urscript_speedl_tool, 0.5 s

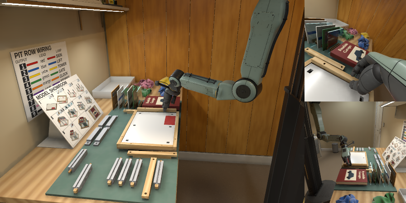R 62 511 1224, -24 97 4, 14 0 99, 10, tips 20 41 148, 30 70 150, 7 70 149, -14 51 68. Base. Camera 581, -1 36 93, 100 3 0

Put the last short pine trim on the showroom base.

speedl(in_tool([-0.003, 0.001, 0.012, 0.00, 0.00, 0.00]), a=5)
rq_move(255)
set_thumb([0.000, 0.000, 0.000])
set_index([0.000, 0.000, 0.000])
set_middle([0.000, 0.000, 0.000])
set_ring([0.000, 0.000, 0.000])
set_base([0.000, 0.000, 0.000])
